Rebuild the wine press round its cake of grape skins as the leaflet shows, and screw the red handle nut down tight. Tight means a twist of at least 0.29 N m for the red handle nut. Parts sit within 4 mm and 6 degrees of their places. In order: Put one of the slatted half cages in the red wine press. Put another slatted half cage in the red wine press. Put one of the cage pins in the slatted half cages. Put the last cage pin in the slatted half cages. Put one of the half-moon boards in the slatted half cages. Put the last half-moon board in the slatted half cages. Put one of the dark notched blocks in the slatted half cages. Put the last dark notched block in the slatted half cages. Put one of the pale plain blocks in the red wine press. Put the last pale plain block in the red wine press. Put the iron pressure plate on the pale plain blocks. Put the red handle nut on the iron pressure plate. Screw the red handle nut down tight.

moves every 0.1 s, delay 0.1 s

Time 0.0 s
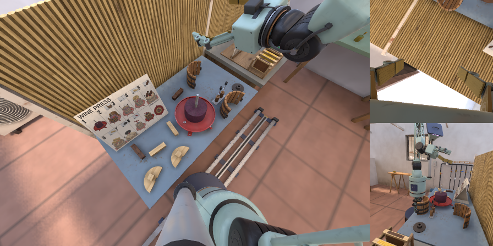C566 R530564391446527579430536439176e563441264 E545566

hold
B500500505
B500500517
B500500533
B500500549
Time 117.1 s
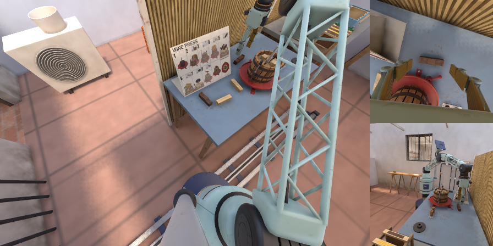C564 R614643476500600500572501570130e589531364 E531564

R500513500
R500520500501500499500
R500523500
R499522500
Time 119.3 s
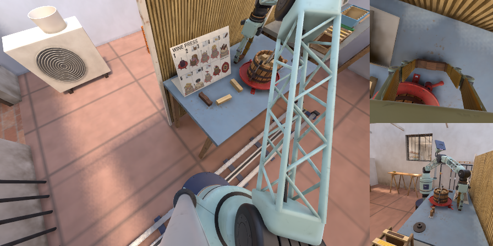C564 R614653476501600501572499569109e589532365 E531564

R507445490499509501500
R509445487499514501500
R512450483499519501500
R513455480499521500500
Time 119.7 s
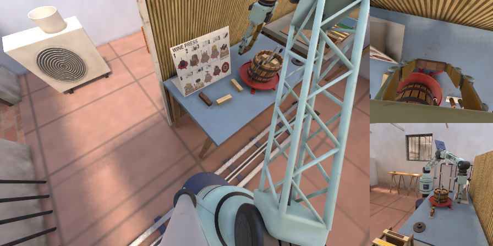C564 R617630471500600502583499556109e590517357 E531564

R516461478498523500500
R517465477498526500500
R517470475498527501500
R517473474499528501500
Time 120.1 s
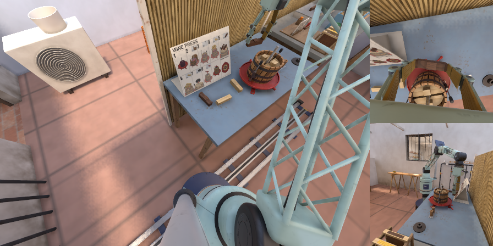C564 R624614462501600501598499522109e593503348 E531564

R519477473499528500500
R519480473499529500500
R519485473498529500500
R520487472498530500500
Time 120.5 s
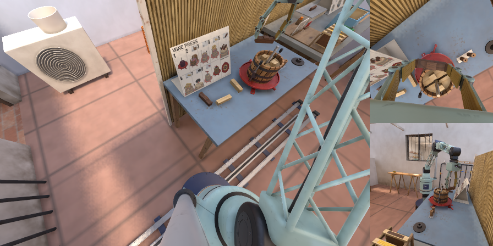C564 R632605450501600501598500479109e596492339 E531564

R519492473499530500500
R519497472499530500500
R518504473499528500500
R517510476499526500500
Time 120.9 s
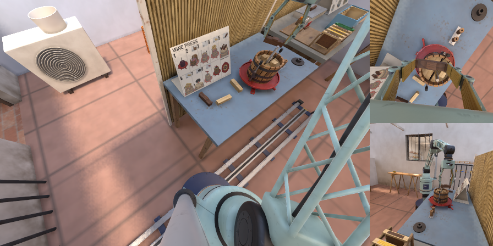C564 R640602438501600501578500438109e599485331 E531564

R513517482499519500500
R508522488499512500500
R503520495499506499500
R501513498
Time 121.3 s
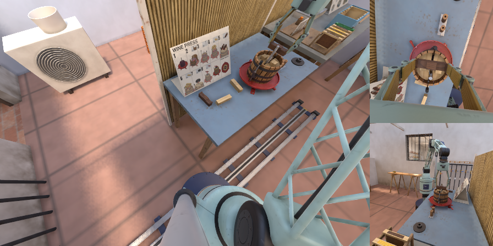C564 R645610431500600500560500420109e602484329 E531564

R500506500
R500502500500500500500
hold
hold
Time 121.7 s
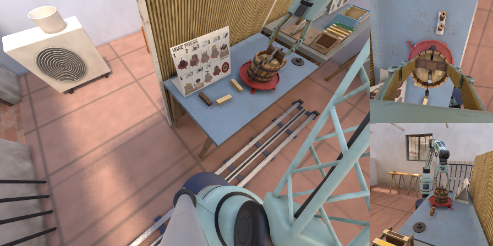C564 R645613431501600500559499419109e602485330 E531564

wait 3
R499503499
R498507498
R499510498
R500511500
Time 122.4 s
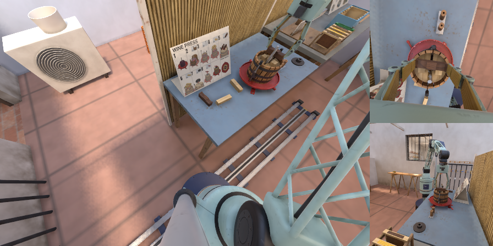C564 R644615430501600500559499419109e602485330 E531564

R500512500
R500513500
R500511500
R500508500
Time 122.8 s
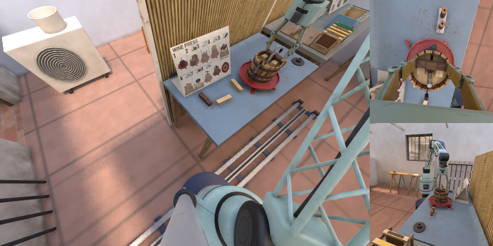C564 R645620431501600500559499419109e603487332 E531564

R500504500
R500501500
hold
hold
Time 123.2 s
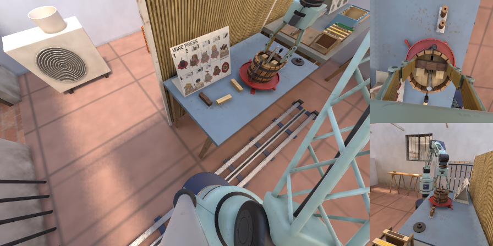C564 R645622431501600500559500419109e603487332 E531564

R500501500500500500515
hold
hold
hold
hold
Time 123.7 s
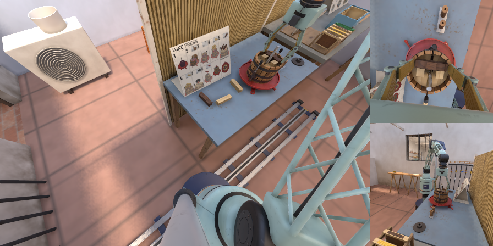C564 R645622430500600500559500419124e603487332 E531564

hold
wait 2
R499492500
R495485498
R480482490
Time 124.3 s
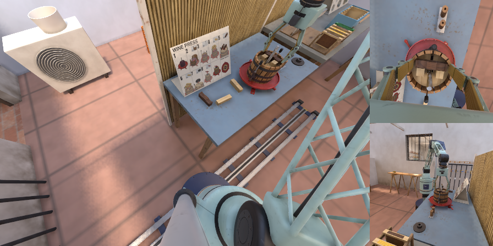C564 R644620430501600500559500419124e602486331 E531564

R463486481
R451490475
R447495472499500500503
R444501472
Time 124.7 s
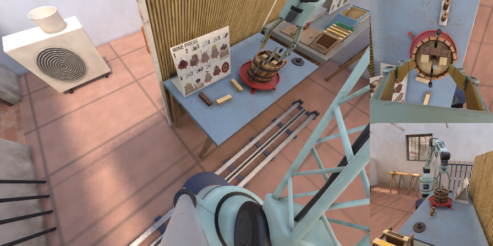C564 R628615422501600501559500419124e591473322 E531564

R444503471499500501504
R444504471
R445505471
R444508472498499502500
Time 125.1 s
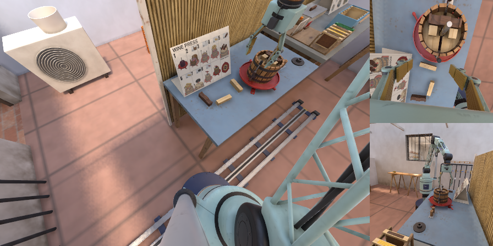C564 R607616411502600502559500419128e580465315 E531564

R445509472
R445511472498500502503
R445512472498500502503
R446514473
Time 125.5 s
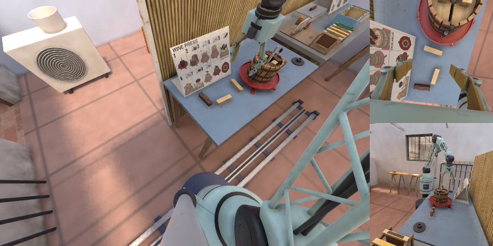C564 R580620398502600501559500419131e566458308 E531564

R446515473
R447518473
R448521473
R451523475
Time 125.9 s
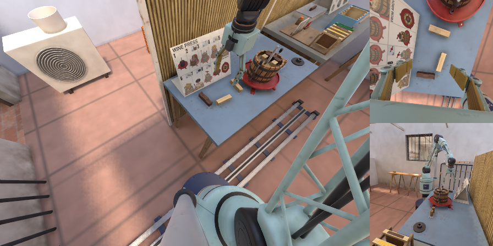C564 R557627386502600501559499419131e554456306 E531564

R456525479
R467526484
R478526489
R489521494
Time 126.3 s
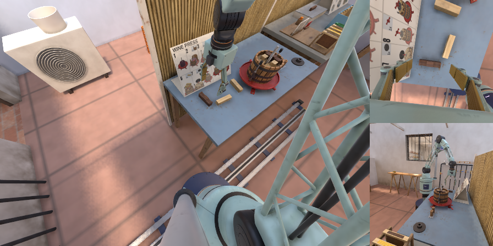C564 R540638378502600500559499420131e545459309 E531564

R496513498
R499506500
hold
hold
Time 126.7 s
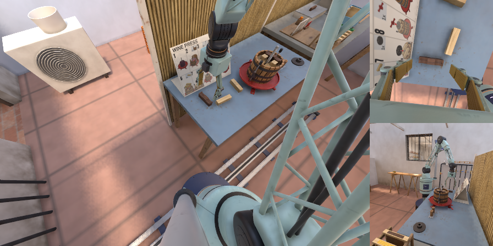C564 R538643377501600500559499420131e545461312 E531564

hold
hold
R500506500
R500512500
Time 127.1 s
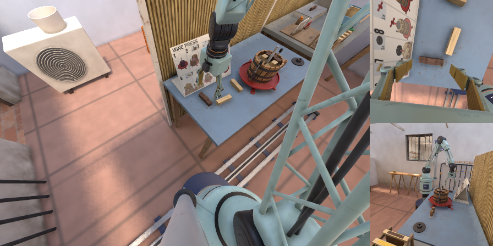C564 R538643377500600500559500420131e545461312 E531564

R500519500
R500522500501501501500
R500524500
R500522500501500500500
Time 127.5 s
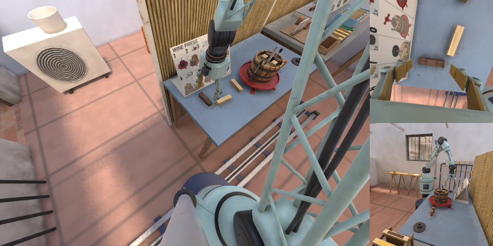C564 R538652377499600500559500419131e545466319 E531564

R500516500
R500510500
R500504500
hold
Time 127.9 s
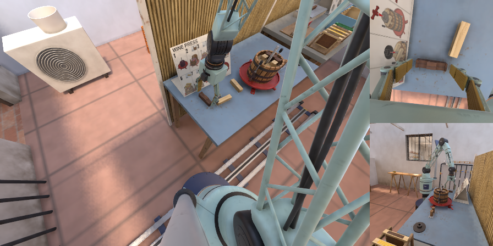C564 R538658377500600500559500419131e544469322 E531564

hold
R500500500500500500467
R500500500
hold
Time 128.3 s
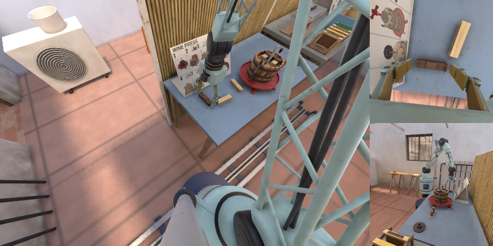C564 R538658377500600500559500419123e544469322 E531564

hold
hold
hold
hold
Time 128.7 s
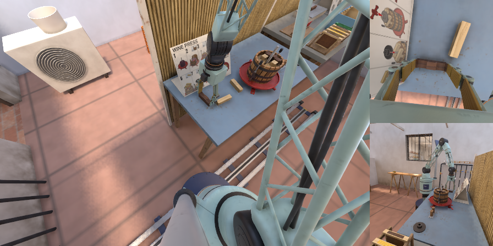C564 R538658377500600500559500419109e544469322 E531564

hold
R500493500
R502483501
R510469504
R520459509
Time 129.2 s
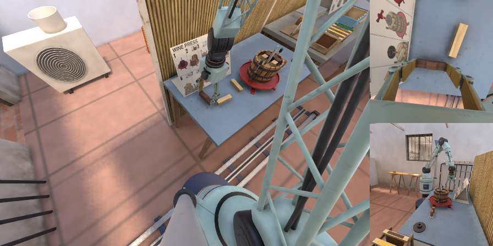C564 R540651377500600501559501419108e546465317 E531564

R530455514
R537456518
R543459520
R546461522
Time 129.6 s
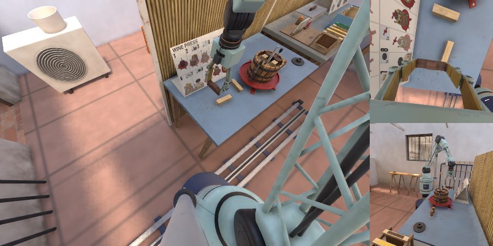C564 R555632384498600500559501419108e556457308 E531564

R547465522
R548467523
R549468523
R550469524
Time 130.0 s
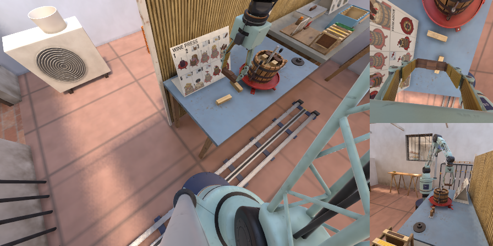C564 R575617394498600500559501419108e566456305 E531564

R551472525
R552475525
R553478525
R554480526
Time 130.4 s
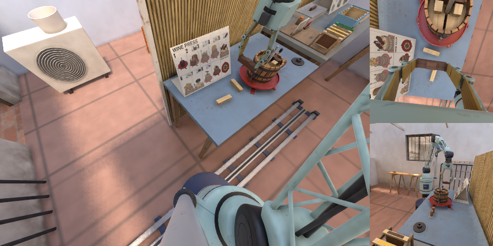C564 R594606403498600500559501419108e573457306 E531564

R555485527
R556490527
R553502525
R547513522
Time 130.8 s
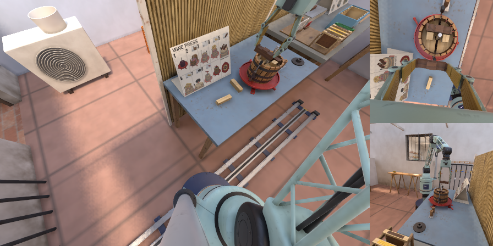C564 R620601415498600499559500419108e588466315 E531564

R533524516
R519528509
R508523504
R502515501
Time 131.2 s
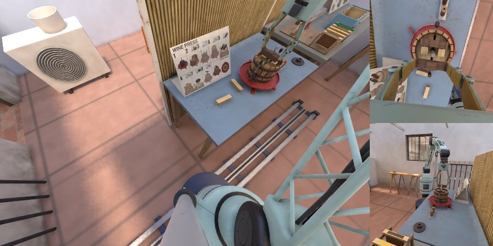C564 R630610420499600500559500419108e594473321 E531564

hold
R499503500
hold
hold
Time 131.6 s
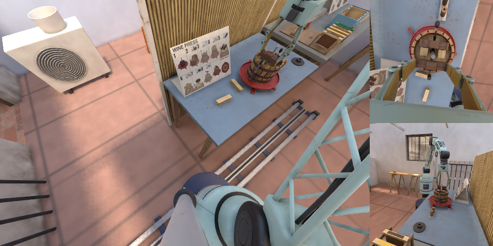C564 R630612420500600500559500419108e593473321 E531564

hold
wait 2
R502502502
R504505503
R504507503
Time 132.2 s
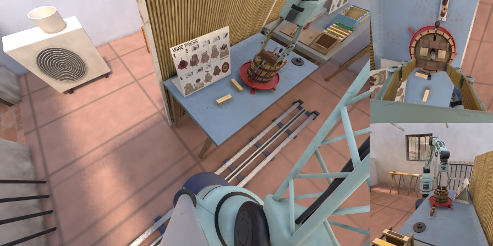C564 R630613420500600500559500419108e594475322 E531564

R502508501
R500509500501500500500
R500511500
R500510500
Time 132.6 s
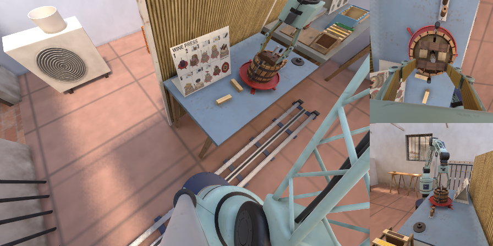C564 R631617421499600500559501419108e595476324 E531564

R500510500
R500509500
R500507500
hold
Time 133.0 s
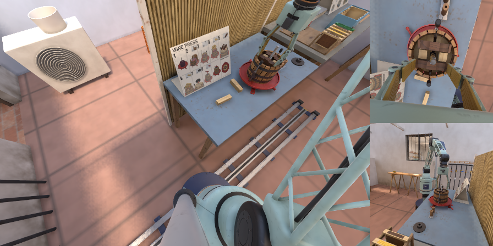C564 R631621421499600501559501419108e596477325 E531564

hold
R500500500
hold
R500500500500500500515
hold
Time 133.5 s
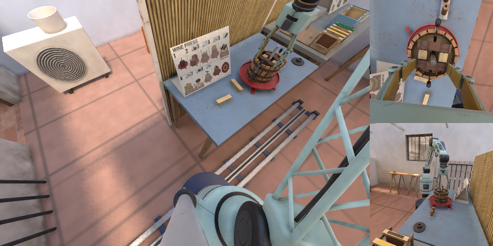C564 R631621421500600501559501419108e596477325 E531564

hold
hold
hold
hold
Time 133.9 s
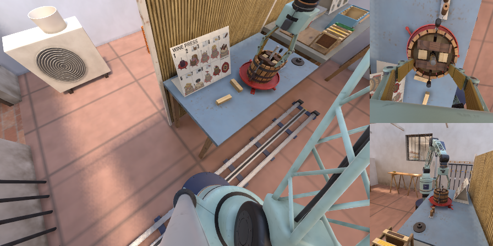C564 R631621421500600501559501419124e596477325 E531564

R500492500
R498482498500501500491
R487471490501501498500
R473468481502501497474
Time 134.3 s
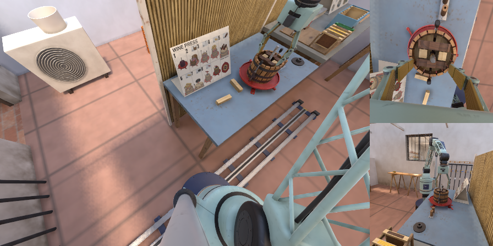C564 R630616420500600501558501419124e595476323 E531564

R458477471503502495500
R451493465504503493473
R446506463504503493500
R447509462503502493475
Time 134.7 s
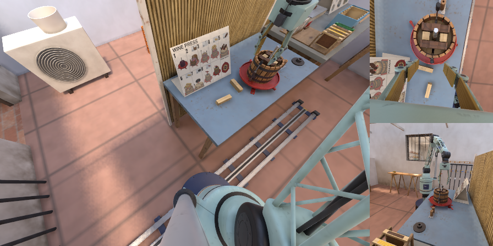C564 R609610405510599508555502417081e577458306 E531564

R448514464502502494500
R448518464502503494478
R450521464502503494500
R451524465502502495500
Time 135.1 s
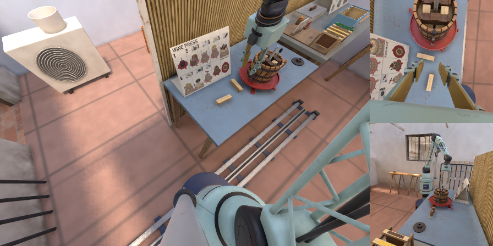C564 R590616392520597513553501415050e566452298 E531564

R455526468502502496500
R458526470502503496500
R462528473501503496500
R464531474501502496500
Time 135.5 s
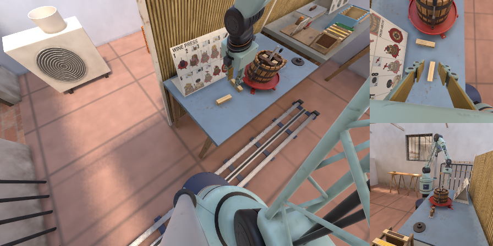C564 R568629377530594518549500413050e548451298 E531564

R469534478501502497500
R476534482501501499500
R485529489500501500500
R493521494
